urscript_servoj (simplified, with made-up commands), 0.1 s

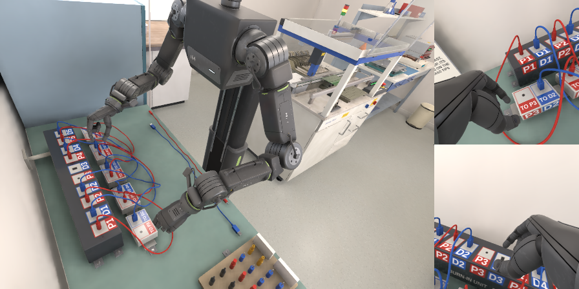R joints 4 25 -33 115 3 -44 56, 484 -53 189, 29 49 -82, 95 -5 31, 13, tips 12 22 104, 12 57 105, 5 37 61, -9 34 55, -18 32 50. L joints -15 31 5 109 43 -56 14, 420 292 112, -1 -35 -94, -100 -8 4, 13, tips 13 -21 104, 13 -57 105, 5 -36 62, -8 -33 55, -18 -33 49. Torso joints 934. Base. Camera 611 612 743, -56 -53 -64, -77 61 18
right: servoj([0.0626, 0.4337, -0.5841, 2.0099, 0.0438, -0.7653, 0.9764])
right: rq_move(213)
right: set_thumb([0.012, 0.022, 0.104])
right: set_index([0.012, 0.057, 0.105])
right: set_middle([0.005, 0.037, 0.061])
right: set_ring([-0.009, 0.034, 0.055])
right: set_little([-0.018, 0.032, 0.050])
left: servoj([-0.2629, 0.5365, 0.0907, 1.9017, 0.7553, -0.9771, 0.2406])
left: rq_move(214)
left: set_thumb([0.013, -0.021, 0.104])
left: set_index([0.013, -0.057, 0.105])
left: set_middle([0.005, -0.036, 0.062])
left: set_ring([-0.008, -0.033, 0.055])
left: set_little([-0.018, -0.033, 0.049])
set_torso([0.934])
set_base([0.000, 0.000, 0.0000])

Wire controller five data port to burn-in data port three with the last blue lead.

right: servoj([-0.1500, 0.5046, -0.5486, 2.1758, -0.1786, -0.8233, 0.9618])
right: rq_move(214)
right: set_index([0.013, 0.057, 0.105])
right: set_middle([0.005, 0.036, 0.062])
left: servoj([-0.3995, 0.5345, 0.1085, 2.0173, 0.5128, -0.9762, 0.2688])
left: rq_move(216)
left: set_thumb([0.013, -0.022, 0.104])
left: set_middle([0.005, -0.037, 0.062])
left: set_little([-0.017, -0.033, 0.049])
